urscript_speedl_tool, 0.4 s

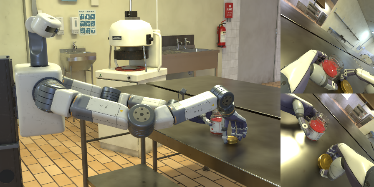R 359 476 1379, 0 100 0, 69 0 73, 53, tips 17 15 124, 22 82 125, 4 82 125, -12 76 122, -27 83 110. L 340 445 1516, 55 26 -79, -82 0 -57, 93, tips 15 7 124, 21 -101 126, 4 -101 125, -12 -101 122, -28 -100 105. Base. Camera 497, 0 20 98, 100 2 0

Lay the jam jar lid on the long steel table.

speedl(in_tool([0.000, 0.000, 0.018, 0.00, 0.00, 0.00]), a=5) # right
rq_move(155) # right
set_thumb([0.000, 0.000, 0.000]) # right
set_index([0.000, 0.000, 0.000]) # right
set_middle([0.000, 0.000, 0.000]) # right
set_ring([0.000, 0.000, 0.000]) # right
set_little([0.000, 0.000, 0.000]) # right
speedl(in_tool([0.000, 0.000, 0.000, 0.00, 0.00, 0.00]), a=5) # left
rq_move(0) # left
set_thumb([0.000, 0.012, -0.002]) # left
set_index([0.000, -0.013, -0.003]) # left
set_middle([0.000, -0.014, 0.000]) # left
set_ring([0.000, -0.014, 0.000]) # left
set_little([0.001, -0.009, -0.007]) # left
set_base([0.000, 0.000, 0.000])
